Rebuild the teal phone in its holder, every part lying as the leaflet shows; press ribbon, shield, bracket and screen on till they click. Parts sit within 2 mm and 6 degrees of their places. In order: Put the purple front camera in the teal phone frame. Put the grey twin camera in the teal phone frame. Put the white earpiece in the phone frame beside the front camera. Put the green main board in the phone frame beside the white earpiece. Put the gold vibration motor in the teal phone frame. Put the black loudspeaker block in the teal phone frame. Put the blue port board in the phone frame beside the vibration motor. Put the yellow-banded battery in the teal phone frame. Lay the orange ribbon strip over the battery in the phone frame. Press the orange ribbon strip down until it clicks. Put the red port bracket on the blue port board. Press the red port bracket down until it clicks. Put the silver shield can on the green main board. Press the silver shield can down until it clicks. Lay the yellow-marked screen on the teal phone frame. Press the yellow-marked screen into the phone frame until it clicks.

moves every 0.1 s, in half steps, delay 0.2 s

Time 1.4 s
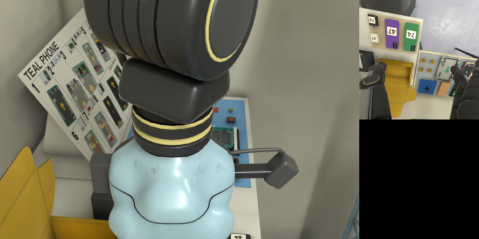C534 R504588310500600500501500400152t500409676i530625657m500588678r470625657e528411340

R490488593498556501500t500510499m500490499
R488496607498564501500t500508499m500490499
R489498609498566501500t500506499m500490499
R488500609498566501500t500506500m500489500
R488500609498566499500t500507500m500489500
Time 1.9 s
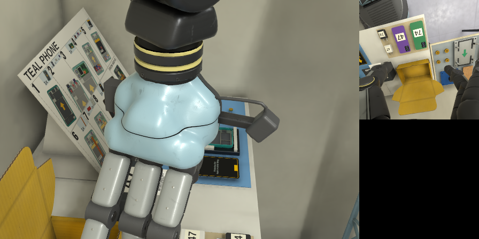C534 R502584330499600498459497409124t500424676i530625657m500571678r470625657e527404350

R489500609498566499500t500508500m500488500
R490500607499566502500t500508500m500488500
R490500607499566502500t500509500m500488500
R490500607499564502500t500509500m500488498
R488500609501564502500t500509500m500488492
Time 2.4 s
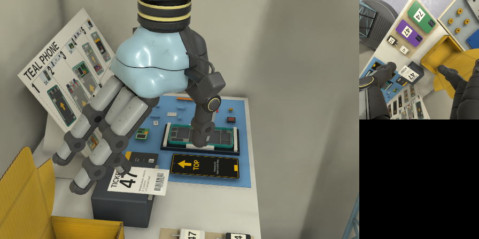C534 R499584359496600497413495450098t500433676i530625657m500555678r470625657e520401367

R488500609501566502500t500509500m500488488
R488498607501566502500t500509500m500489485
R490500607501566502500t500509500m500490489
R490500607501566502500t500510497m500490494
R488500607501566502500t500511491m500490498
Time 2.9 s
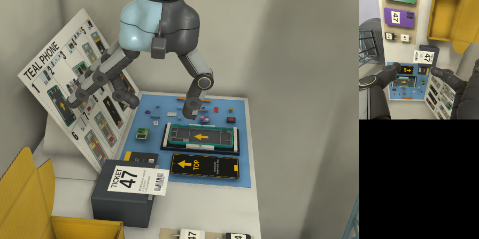C534 R495584388493600500401493509067t500445676i530625657m500535664r470625657e515400387

R488500607503566503500t500511487m500490500
R488500607503564503500t500511484m500489500
R488500607503564503500t500510489m500495500
R488500607503566503500t500509494m500495500
R486500606503566503500t500507498m500498500
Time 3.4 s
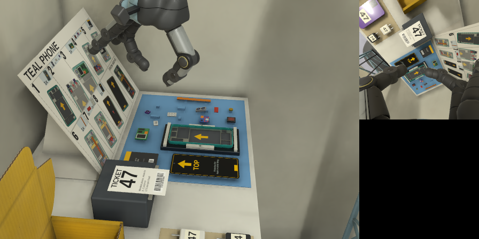C534 R492584417493600506424491565035t500463662i530625657m500520660r470625657e513401405

R486500606504566501500t500506500
R486498606504566501500t500505501
R488498607504566501500t500507501
R488500607504566501500
R486500608504566499500t500506500
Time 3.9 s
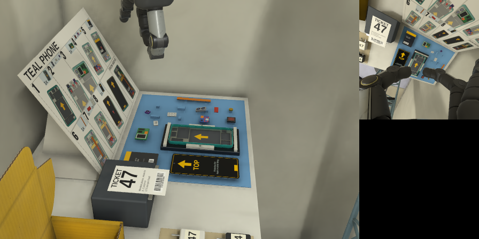C534 R489584445497599511476489596022t500472658i530625657m500518660r470625657e511403414

R486500606504564499500t500505500e459550468
R485498604506564500500t500501499i500499501m500497499r500499501e458556473
R487500602506562500500t500504497i500496503m500491496r500496503e459560484
R488500592504556499500t500502500i500499500m500501500r500499500
R490500578502546499500i500501499m500502501r500501499
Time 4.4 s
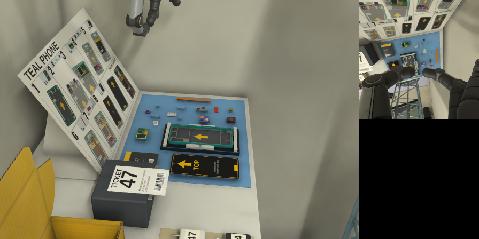C534 R485584474505599513536486592015t500478658i530625657m500516660r470625657e503414410

R492498558502534499500m500505502
R497500539502522499500
R498500520502512501500
hold
hold
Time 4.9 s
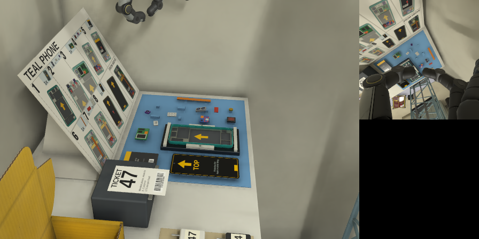C534 R484584490510599511564485575014t500480658i530625657m500517660r470625657e495426411

hold
R500502500
R500510500e499512498
R500520500e499522496
R500530500e499532498
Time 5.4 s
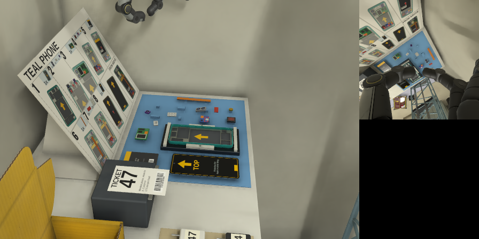C534 R483584490510599512565485575014t500480658i530625657m500517660r470625657e495427411

R500538500e500538500
R502546501e499546502
R500554500e497550503
R500548500e497546503
R500542500e499540502
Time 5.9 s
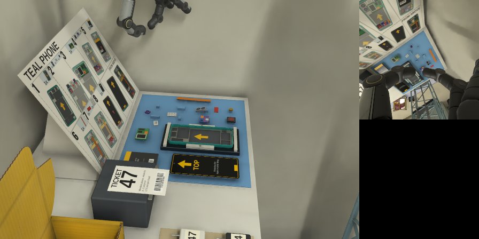C534 R484594490510599512565485575014t500480658i530625657m500517660r470625657e495436411

R500540500e502540501
R500542500e500542500
R500540500e500540500
R500538500e501538498
R500540500e500540500
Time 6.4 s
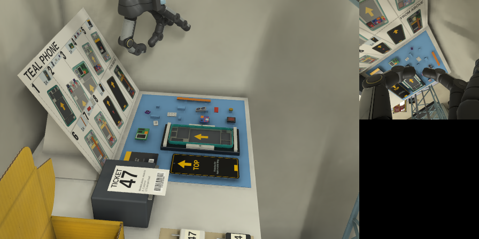C534 R483606490510599512565485575014t500480658i530625657m500517660r470625657e494447412

R500540500e500540500
R500538500e500538500
R500538500e500538500
R500538500e500538500
R500538500e502538501
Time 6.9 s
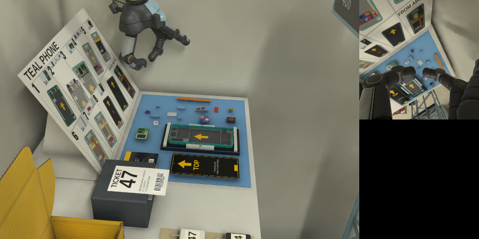C534 R483617490510599512565485575014t500480658i530625657m500517660r470625657e494458411

R500538500e502540499
R502544501e500544500
R500544500e500544500
R500544500e500544500
R500542500e501542498
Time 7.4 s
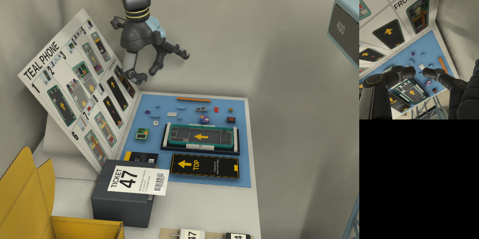C534 R484628490510599512565485575014t500480658i530625657m500517660r470625657e495469411

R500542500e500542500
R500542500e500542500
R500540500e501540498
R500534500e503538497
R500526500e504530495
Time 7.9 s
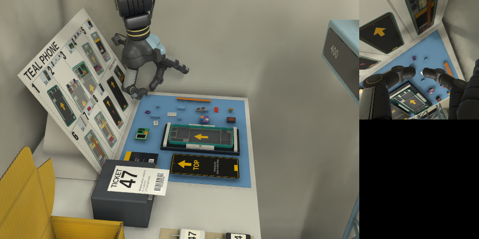C534 R483639490510599512565485575014t500480658i530625657m500517660r470625657e495480411

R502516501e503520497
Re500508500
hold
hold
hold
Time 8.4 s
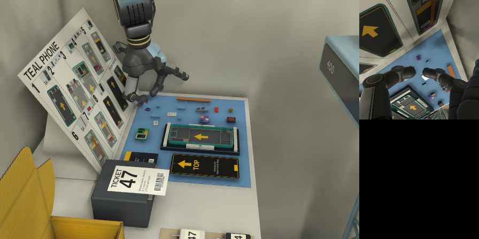C534 R484644491510599512565485575014t500480658i530625657m500517660r470625657e495487411

hold
R506496495500492500500t500503499m500498500
R513490491500480500500t500501499m500499500
R527492485500460500500t500505498i500497503m500493497r500497503
R537496479498440499500t500501500i500499500m500499500r500499500
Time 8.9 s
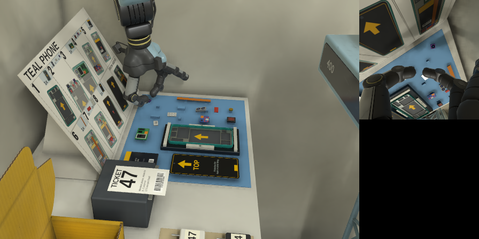C534 R484643490510599512562485577012t500481658i530625657m500517660r470625657e495486411

R540500478498428499500m500499500
R539500480498426499500t500506497i500498502m500490496r500498502
R535500481498426499500t500501501i500503497m500499501r500503497
R529500485496428499500t500504498i500503497m500494497r500503497
R526500489496430499500t500499502i500505496m500504503r500505496
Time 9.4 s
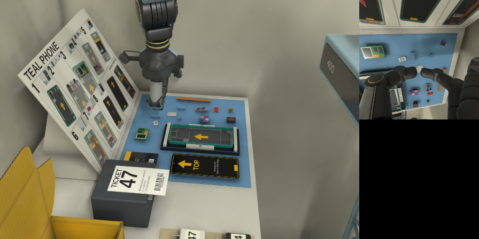C534 R493642485502599515509485598002t500485657i530620661m500510658r470620661e506472425

R523500492496430501500t500499501i500503497r500503497
R521500493496428501500
R516500496496424499500i500505496r500505496
R513502498496422499500i500503497r500503497
R508502502496420499500
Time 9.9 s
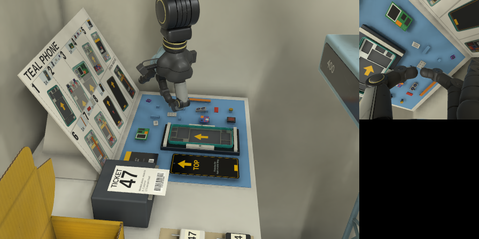C534 R499642483493599512445486583004t500485658i530620661m500512660r470620661e522463448

R506500508498420499500i500505496r500505496
R502500509498422499500i500505496r500505496
R497500512498422499500
R491500516499422498500i500503497r500503497
R486502519499422498500
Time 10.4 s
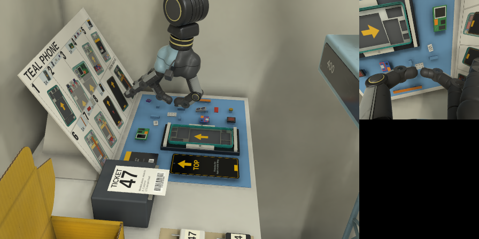C534 R500642483489599504404488524005t500485658i530623659m500512660r470623659e533462464

R482502520499422498500
R480500526498420499500
R475500528498420499500
R470500531500422500500
R463502533501422498500
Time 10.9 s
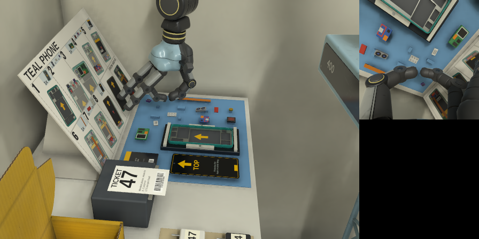C534 R496642489491599496413490452005t500485658i530625657m500512660r470625657e541466476

R460500536501422498500
R458502538500424500500e515540544
R460508536500432500500
R464518531500442500500
R471526523500458500500
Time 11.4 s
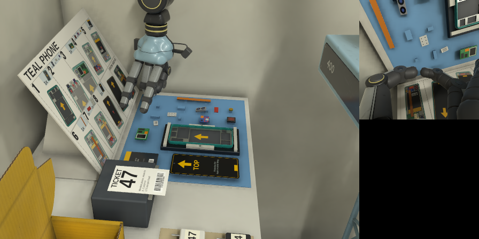C534 R486643498497600492466491406005t500485658i530625657m500513660r470625657e547474489

R484528512502480501500
R495520503502494501500
R501510498
hold
R500500500
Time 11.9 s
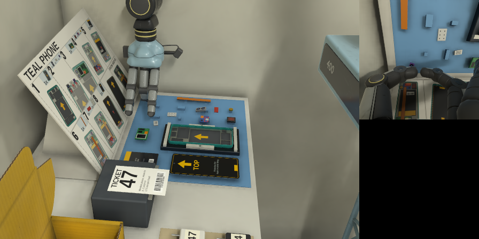C534 R482648502500600492491492401005t500485658i530625657m500513660r470625657e546484495

hold
hold
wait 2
Re485492485
Re474486474
Re471486469
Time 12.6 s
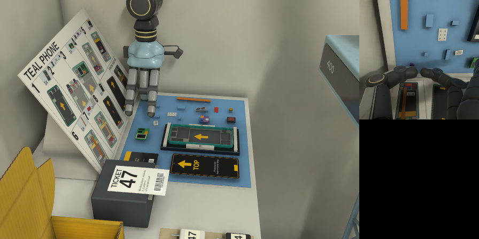C534 R482648502500600492491492401005t500485658i530625657m500513660r470625657e546484495

Re471488469
Re471488469
Re476490474
hold
R501498502
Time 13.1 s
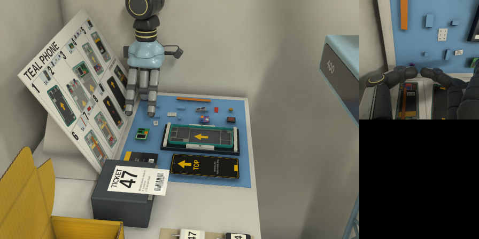C534 R482648502500600492491492401005t500485658i530625657m500513660r470625657e539481488

hold
hold
hold
R499508504
R498516506499502502500
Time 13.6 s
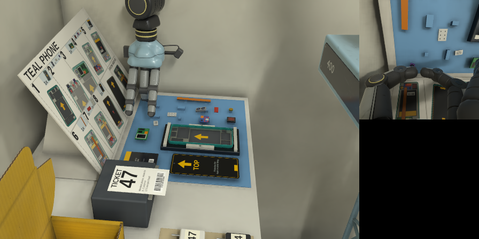C534 R482648503500600492491492401005t500485658i530625657m500513660r470625657e537480487

R499520504
R501518502
R502512501
R500508500
R501504498
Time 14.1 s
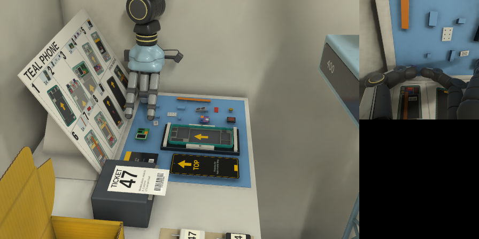C534 R482652503499600491490491401005t500485658i530625657m500513660r470625657e537483488

hold
R501502496
R504502493
R506502485
R509500482
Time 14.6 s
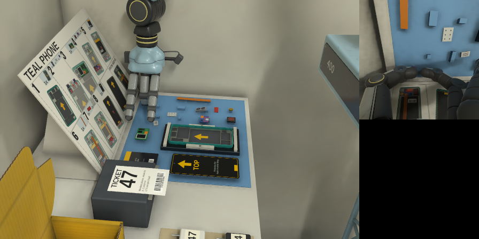C534 R482653503499600492490491401004t500485657i530625657m500513660r470625657e536484488

R510500478
R512502474t500499501
R512502474
R510500478
R509500484
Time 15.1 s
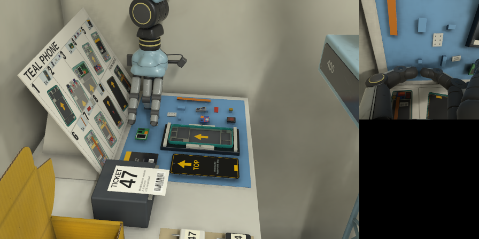C534 R484653498499600492490492401004t500485657i530625657m500513660r470625657e535482486

R505502491
Rt500499501
R501500498
Rt500499502
hold
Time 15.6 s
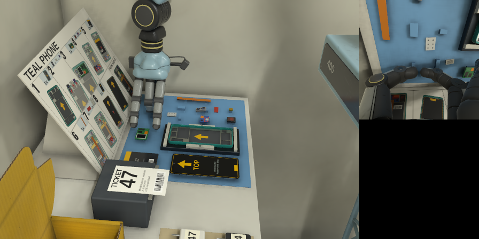C534 R486653495499600492490492401004t500485658i530625657m500513660r470625657e535480485

hold
R499488502498502499500t500497501m500503500
R499476504498506499500t500495501m500505500
R501474513494520500500t500496500m500504500e521486506
R501480517489532501500t500498499e529496521
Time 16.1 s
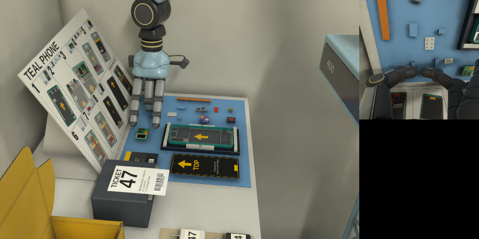C534 R485651495499600491489491401007t500484659i530625657m500514660r470625657e536480485

R501490517491530502500
R501496511493520502500
R499500502
hold
R500500500500500500500
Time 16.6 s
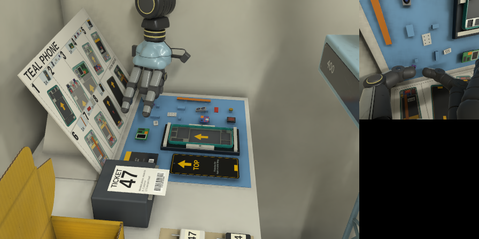C534 R486648498495599485469484406013t500481658i530625657m500517660r470625657e541478488

R500500500
hold
hold
R500494500502498501500t500499500m500501500
R499490502504492499500t500498500m500502500
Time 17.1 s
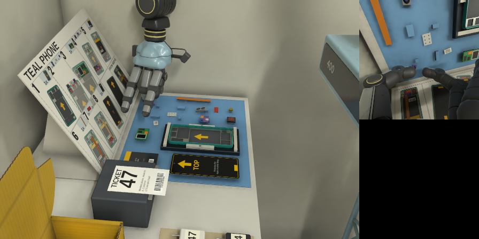C534 R486648498495599485469484406013t500481658i530625657m500517660r470625657e542479489

R496490505511478497500
R496496507516468496500
R494498507518466497500t500499500
R498500508515470498500
R499500504511478499500
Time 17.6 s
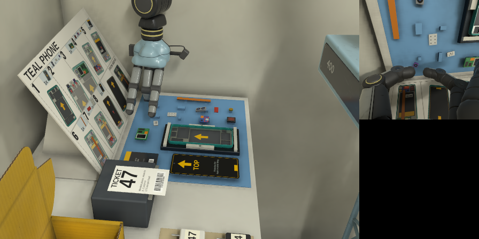C534 R485646499499600493485493401016t500479658i530625657m500519660r470625657e538476484

R499500502507486498500
hold
R498500499502498501500
hold
hold
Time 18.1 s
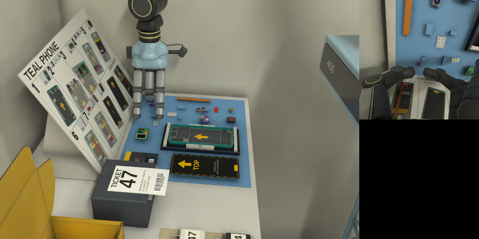C534 R485646500500600500500500400016t500479658i530625657m500519660r470625657e534475479

hold
R502508501
R502518501500498500500
R500522500500496500500
R500522500
R500516500
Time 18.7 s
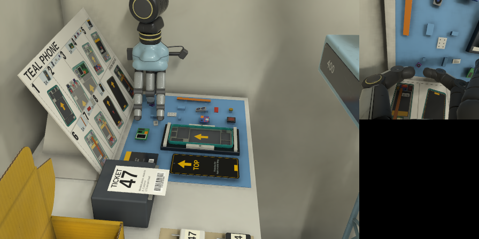C534 R485648500500600500500500400016t500479658i530625657m500519660r470625657e533476479

R501512498
hold
hold
R500500500
hold
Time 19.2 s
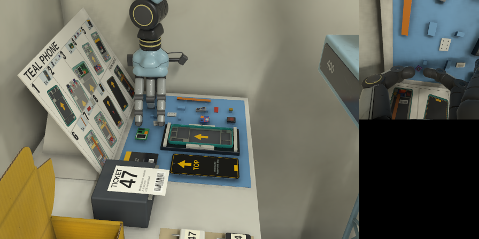C534 R485652500500600500501500400016t500479658i530625657m500519660r470625657e531479480

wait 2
Rt500504500m500496500
Rt500505500m500495500
Rt500505500m500495500
Rt500504500m500495500
Rt500504500m500495500
Rm500495500
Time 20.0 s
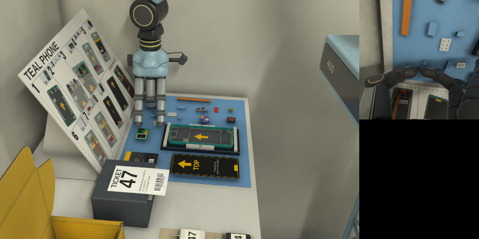C534 R485652500500600500501500400008t500483658i530625657m500514660r470625657e531479480

Rt500504500m500495500
Rt500504500
Rt500504500
Rt500501499i500499501m500497498r500499501
Rt500501498i500494505m500495497r500494505
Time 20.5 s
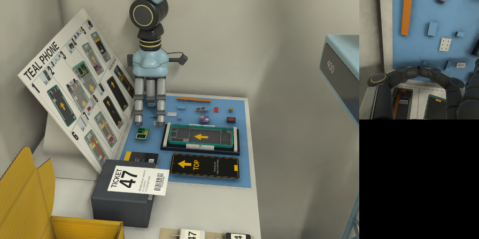C534 R485652500500600500501500400000t500488659i530625657m500509661r470625657e531479480

Rt500501498i500493506r500493506
Ri500492506r500492506
R500494500t500501499i500496503m500497498r500496503
R500482500498502501500t500498500i500502499m500503500r500502499
R500476500494512505500t500494500i500507494m500508500r500507494
R501478502488530513500t500493500i500507494m500510500r500507494
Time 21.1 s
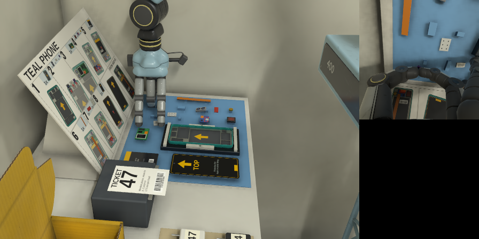C534 R485652500500600500501500400000t500488658i530616664m500507660r470616664e531479480

R501486502484538518500
R503494503484536518500i500503497r500503497
R502500501487528515500
R500500500493520510500
R500500500496512507500i500503497r500503497
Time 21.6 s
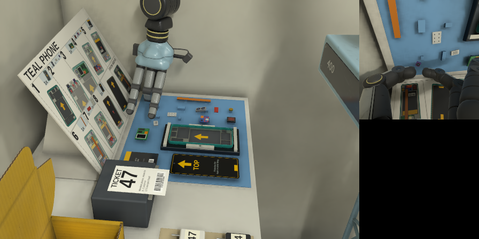C534 R485647501488599492478490403013t500481658i530620661m500517660r470620661e544477489

Ri500503497r500503497
R500500500i500503497r500503497
Ri500507494r500507494
hold
hold
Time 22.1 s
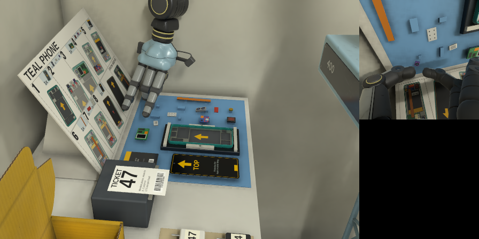C534 R485648501482598490470485406014t500480658i530617663m500518660r470617663e549478493

R500510500
R502518501
R502524501
R500522500
R498516499
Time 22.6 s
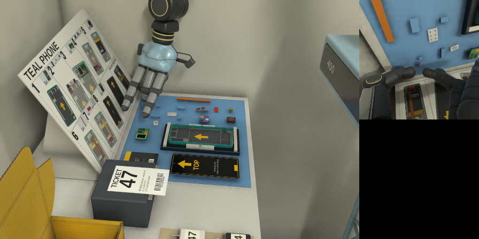C534 R485649501482598490470484406014t500480658i530625657m500518660r470625657e548479494

R500512500
hold
R501502498
hold
hold
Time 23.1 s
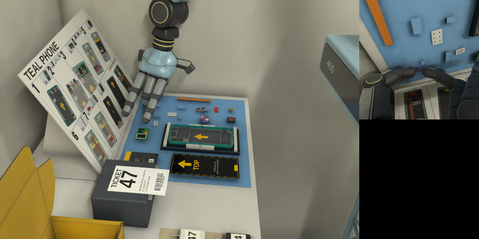C534 R485653501482598490470484406014t500480658i530625657m500518660r470625657e547482495

hold
Rt500503500m500497500
Rt500505500m500495500
hold
Rt500504500m500495500
Rt500504500m500495500
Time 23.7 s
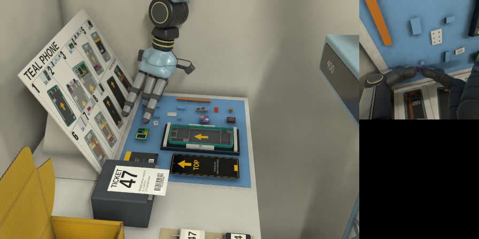C534 R485653501482598490470484406008t500483658i530625657m500515660r470625657e547482495

Rt500499500m500499500
Rt500500499i500499501m500496497r500499501
Rt500501498i500494505m500495496r500494505
Ri500491507r500491507
Rt500504498i500491507m500495498r500491507
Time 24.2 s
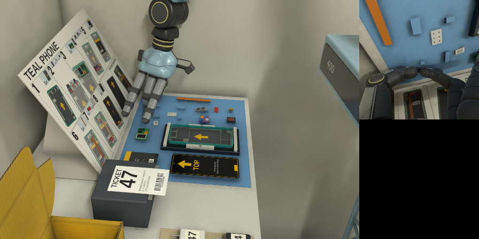C534 R485653501482598490470484406005t500484658i530624657m500512660r470624657e547482495

Ri500492506r500492506
Ri500492505r500492505
Ri500492505r500492505
R500492500i500492505r500492505
R500476500i500492505r500492505
